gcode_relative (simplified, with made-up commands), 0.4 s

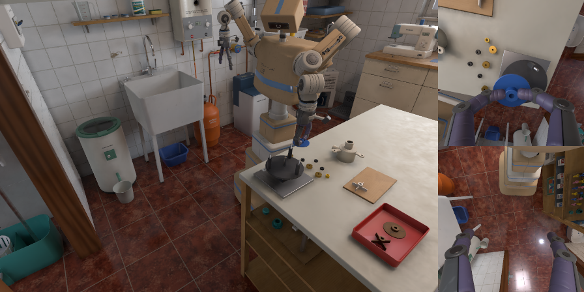R 337 -84 335, 0 0 -100, 0 100 0, 126, tips 0 -74 146, 0 74 147. L 312 585 179, -1 0 -100, 89 45 0, 16, tips 0 18 129, 0 -15 130. Base. Camera 898 1207 702, -30 -78 -55, -92 39 -5

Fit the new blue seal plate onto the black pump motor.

T1 G91 G1 X0.0 Y0.1 Z0.2
T2 G91 G1 X26.5 Y-17.5 Z-4.2 A0.0 B-0.1 C-3.0 S1.1
